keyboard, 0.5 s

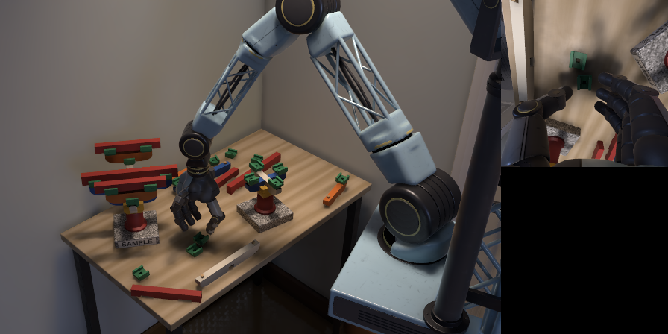R -125 1155 1428, 0 100 0, -83 0 55, 43, tips 0 -34 176, 30 32 178, 0 32 178, -30 32 178. Camera 1226, 1 56 83, 100 -1 0

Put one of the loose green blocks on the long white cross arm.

> f2
